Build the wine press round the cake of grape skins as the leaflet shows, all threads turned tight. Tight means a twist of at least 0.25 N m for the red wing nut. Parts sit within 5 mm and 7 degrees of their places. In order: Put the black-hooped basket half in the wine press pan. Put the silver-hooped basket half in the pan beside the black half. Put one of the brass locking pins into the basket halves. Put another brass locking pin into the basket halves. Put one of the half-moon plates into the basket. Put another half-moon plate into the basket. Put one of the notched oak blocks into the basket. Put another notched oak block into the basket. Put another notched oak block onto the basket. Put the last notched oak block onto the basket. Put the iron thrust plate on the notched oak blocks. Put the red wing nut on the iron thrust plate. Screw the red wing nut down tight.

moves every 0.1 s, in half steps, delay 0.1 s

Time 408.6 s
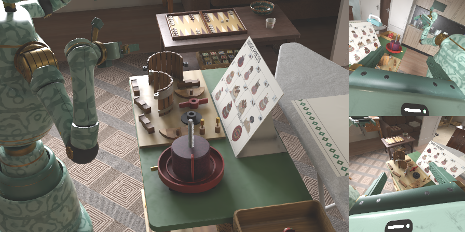C536 R449679588537538585592475471110e421728528 L427689712534510406407489465110e344715756

hold
B500497497
B501491489
B503481478
B504472466
R503502494 B504463456
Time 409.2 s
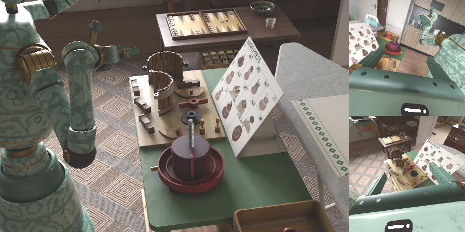C536 R451679577542538582590475465110e420728517 L437689701528510405405489471110e357715750

R499500496 L499498496 B505455447
B505449441
B505444434
B506440428
B506438427
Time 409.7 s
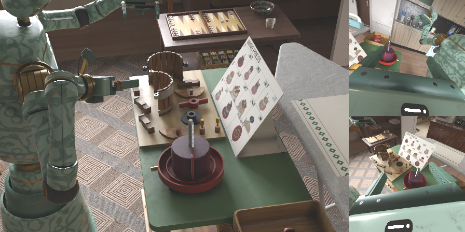C536 R453679529560538571580475446110e410728479 L467689653506510401401489493110e400715719

B505437426
B505439428
B506441430
B506446436
B505452444
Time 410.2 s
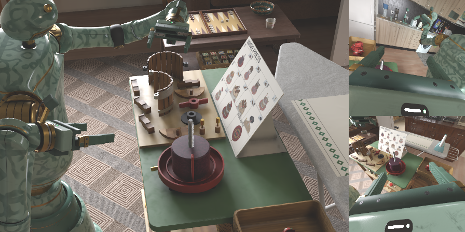C536 R443679475576538553564475427110e387728438 L487689592480510402402489519110e439715673

B504459452
B504467461
B503476472
B502486484
hold
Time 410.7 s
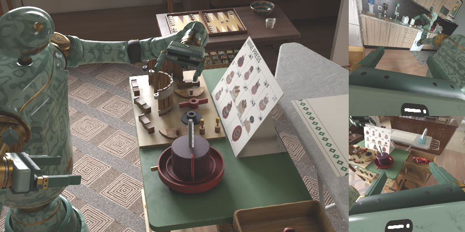C536 R432679450582538544554475420110e373728421 L491689560468510406405489531110e454715647

hold
hold
hold
hold
hold
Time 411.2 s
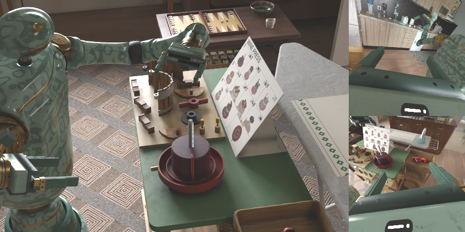C536 R432679450582538543554475420110e373728420 L491689561468510406405489531110e454715647

hold
hold
hold
E504500
E520500
E548500
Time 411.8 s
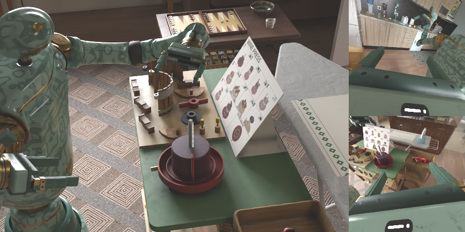C536 R432679451582538543554475420110e373728420 L491689561468510406405489531110e454715647

E580500
E612500
E637500
E654500
E661500
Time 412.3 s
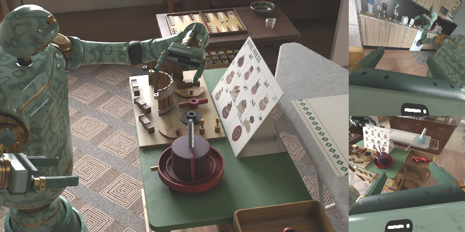C536 R432679451582538543554475420110e373728420 L491689561468510406405489531110e454715647

E659500
E648500
E627500
E599500
E565500
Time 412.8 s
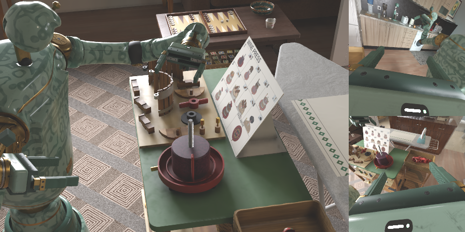C536 R432679451582538543554475420110e373728420 L491689561468510406405489531110e454715647

hold
hold
hold
hold
hold
hold
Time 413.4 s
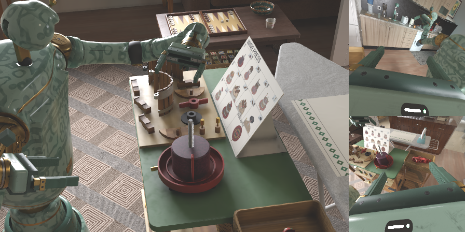C536 R432679451582538543554475420110e373728420 L491689561468510406405489531110e454715647

L497500503500498500460
L497506516503492500460
L497512534507486498460
L497518557511476496460
L496524573514468496461
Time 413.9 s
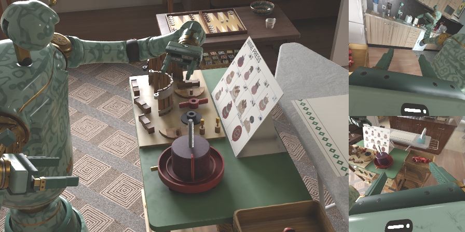C536 R432679450582538543554475420110e373728420 L491691568478515403403489520034e448716655

L493528580514466496500
L493528583515466497500
L494528581517464499500
L494528581516466500500
L494528581516466500500
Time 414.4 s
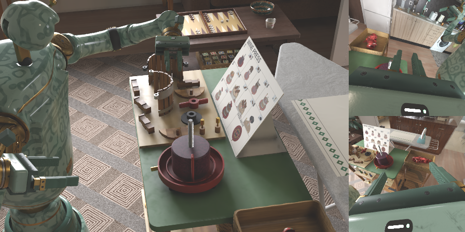C536 R432679451582538543554475420110e373728420 L490699589510528405401491487026e427711675

L495530584516464503500
L492528584516466503500
L490528583516466503500
L493528580516466506500e410326514
L494528581515466507500e424360494
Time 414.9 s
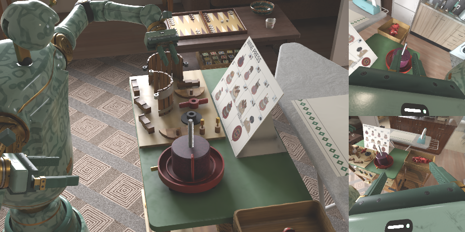C536 R432679451582538543554475420110e373728420 L488706611538542417411492455026e401681686

L495526590515464507500
L493528593515464507500
L491528592514464509500
L491528589512464510500
L492528587512464510500
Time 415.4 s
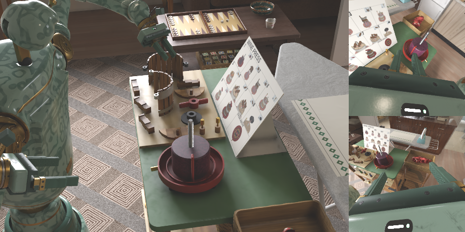C536 R432679451582538543554475420110e373728420 L486714635558554439431494428026e386663682

L491530589511464512500
L488530589511464512500
L488528589510464513500
L489526588510464513500
L488528589508464515500
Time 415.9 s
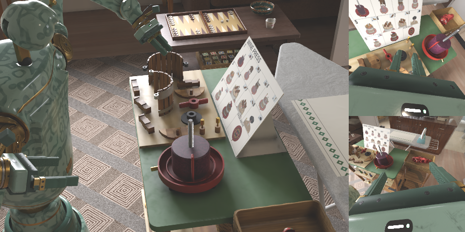C536 R432679451582538543554475420110e373728420 L483721659567565466458495409026e381653677

L486528588508464515500
L485528589507464516500
L485528589506464515500
L485528589506464515500
L485528587504464517500
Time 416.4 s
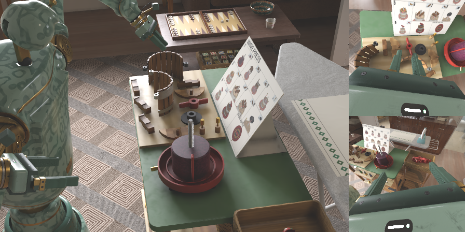C536 R432679451582538543554475420110e373728420 L480729682565576491490497401026e386645673

L484526588503464515500
L485526587500464516500
L482528587500464516500
L483528585500464516500
L482528584499464517500
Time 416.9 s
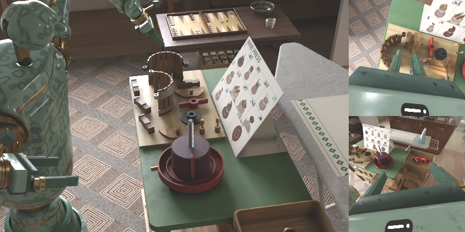C536 R432679451582538543554475420110e373728420 L475736705553584511522498403026e398643671

L483530582497464516500
L484534578496466515500e561520502
L487540557497476510500
L493540530499486507500
L497526510500492503500
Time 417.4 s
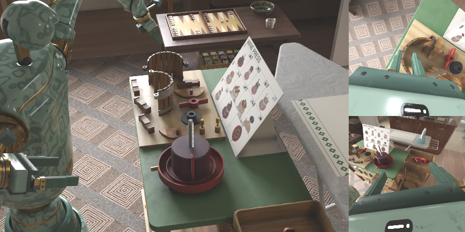C536 R432679451582538543554475420110e373728421 L471745722539590520546500411026e410649672

L497508503
hold
hold
L500514500500500500495
L497528500
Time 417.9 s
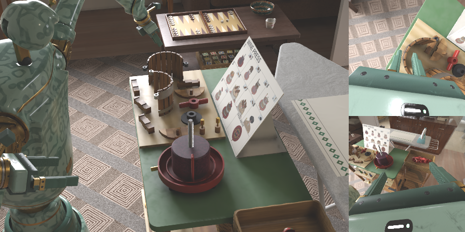C536 R432679451582538543554475420110e373728421 L471747722538590521547500412021e411650673

L496544499502502501500
L496554499
L497554497
L498546499
L500528500
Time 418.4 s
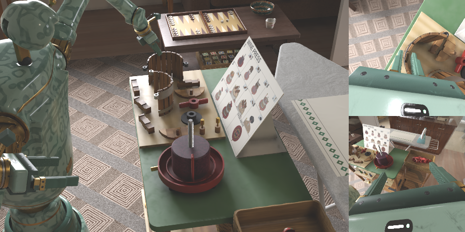C536 R432679451582538543554475420110e373728421 L470760722538590521546501411021e413657676

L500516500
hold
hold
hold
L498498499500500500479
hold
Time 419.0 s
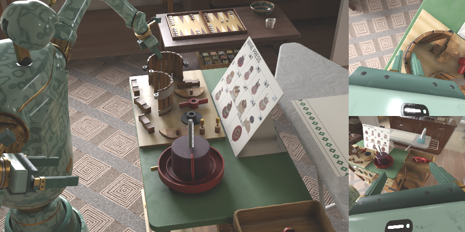C536 R432679451582538543554475420110e373728421 L471762722538590521546501411021e413659677

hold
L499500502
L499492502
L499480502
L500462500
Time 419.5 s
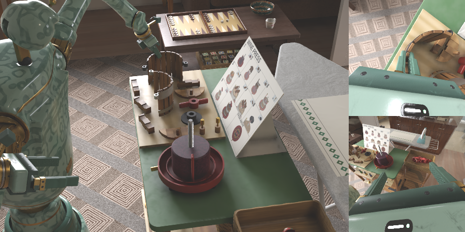C536 R432679451582538543554475420110e373728421 L470761722538590521546501411008e413658676

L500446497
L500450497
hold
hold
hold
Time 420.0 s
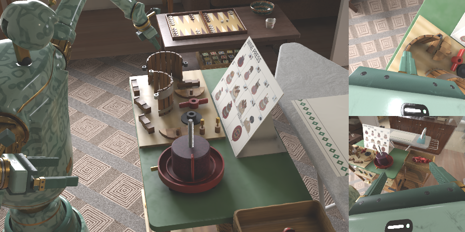C536 R432679451582538543554475420110e373728421 L470752722538590521546501411000e412652674

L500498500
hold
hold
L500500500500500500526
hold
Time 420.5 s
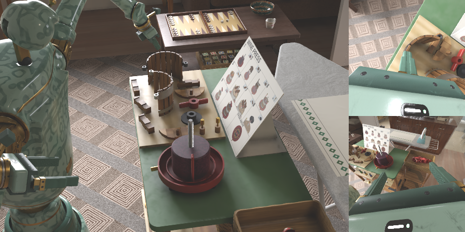C536 R432679451582538543554475420110e373728421 L471752722538590521546501411003e412652674

hold
hold
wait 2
L497514503500500500495
L496530505
L497542503
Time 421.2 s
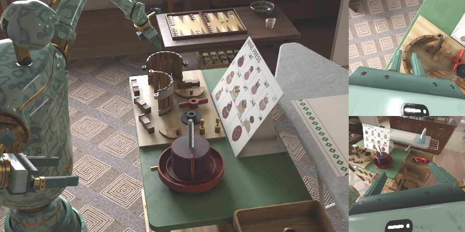C536 R432679450582538543554475420110e373728421 L470754722538590521546501411021e412654675

L499542502
L498532499
L498516499
L498506499
hold
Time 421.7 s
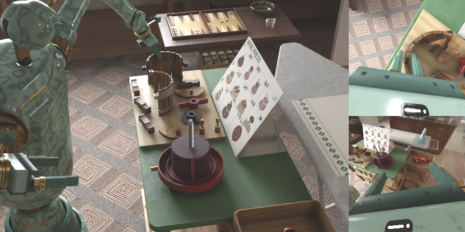C536 R432679451582538543554475420110e373728421 L470762723538590521546501411021e413659677

L500500500
L500500500500500500479
hold
hold
hold
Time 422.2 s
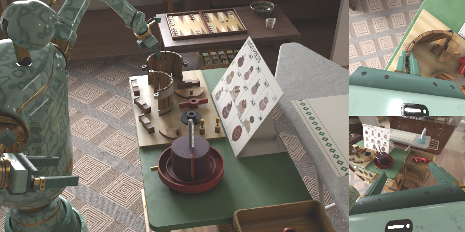C536 R432679451582538543554475420110e373728421 L470762722538590521546501411008e413659677

L499496502
L499486502
L500470500
L500452497
L498442499
L498458499
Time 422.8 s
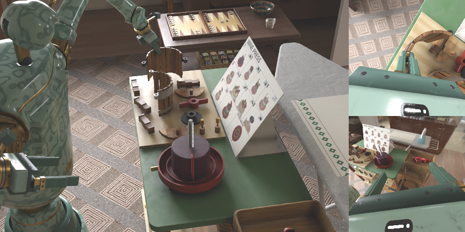C536 R432679451582538543554475420110e373728421 L470754722538590521546501411008e412654675

hold
hold
hold
hold
Le489506507
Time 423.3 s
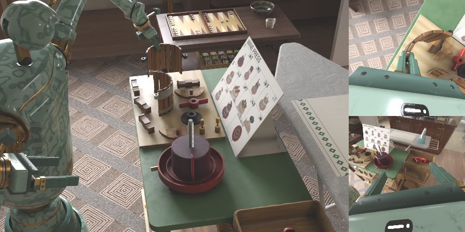C536 R432679451582538543554475420110e373728421 L470752723538590521546501411008e411652674

L500496500498500499500
Le476510513
L499496502e472512515
Le474514515
Le476514513
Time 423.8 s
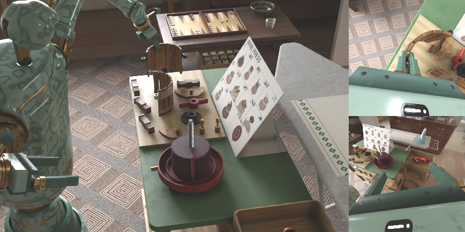C536 R432679451582538543554475420110e373728421 L470752723538590520546500411008e406655677

Le473516514
Le470518514
Le470520514
Le470522514
L498498499e470524514
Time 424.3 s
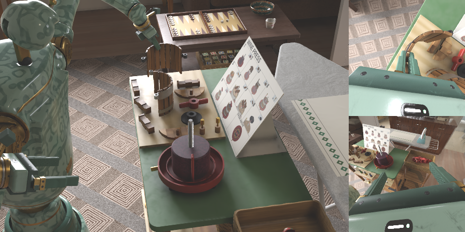C536 R432679451582538543554475420110e373728420 L470752723538590520546500411008e399660681

Le470526514
Le470530514
L500496500e471532512
L500496500e473530511
Le475532511
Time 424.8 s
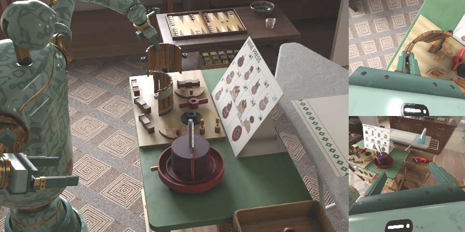C536 R432679451582538543554475420110e373728420 L470752723538590520546500411008e392667684

Le478534510
L498498499e477536509
Le478534508
L498498499e482532506
Le483530504
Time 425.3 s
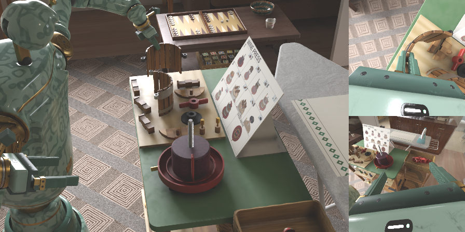C536 R432679451582538543554475420110e373728421 L470752723538590520546500411008e386676686

Le486530504
L500492500e489528504
L498470499501506498500
L498440499501514498500
L498408496500522500500
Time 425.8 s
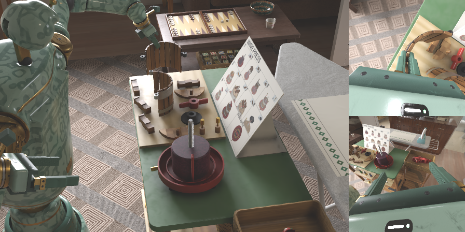C536 R432679451582538543554475420110e373728421 L470747722539590519542501409008e383680686

L502390491498526499500
L513392472500528497500
L525406448500528497500
L538436420501530498500
L548468399500530500500e523508504
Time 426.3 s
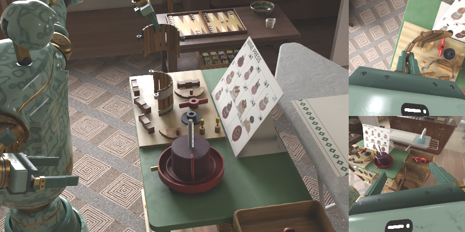C536 R432679451582538543554475420110e373728421 L475723713542590509518501402008e382676686

L551494389498528499500e529518506
L550504391498528499500
L548510389498530499500
L548510389498530499500
L551510389498528499500
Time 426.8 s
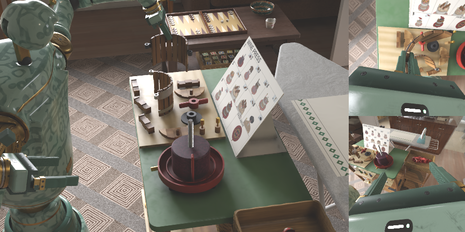C536 R432679451582538543554475420110e373728421 L488724683543590497492501400008e392681687

L549510392498528499500
L549508392498528499500
L548508389498530499500
L550508391498528499500
L549510392498528499500
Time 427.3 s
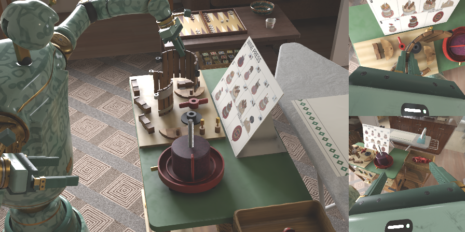C536 R432679451582538543554475420110e373728421 L501727655541590486467501406008e411694684

L549508392498528499500
L547510391497528500500e586528460
L547510391497528500500e581518456
L547508394498528499500
L547508391498530499500
